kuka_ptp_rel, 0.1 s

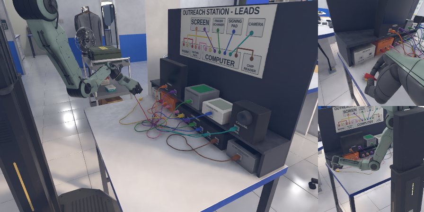R joints -54 17 83 -43 -87 114, 547 372 53, 38 27 -89, 59 -81 0, 0, tips 23 43 128, 24 70 130, 8 54 75, -14 52 67. Torso joints 691. Camera 172 -937 566, 35 84 -42, 92 -39 -1

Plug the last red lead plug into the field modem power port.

PTP_REL {A1 0.22, A2 1.93, A3 -3.21, A4 -0.58, A5 -1.82, A6 3.26}
GRIP(0.0)
SET_thumb({thumb_x -0.4, thumb_y -0.9, thumb_z 0.5})
SET_index({index_x -0.8, index_y 1.0, index_z 0.5})
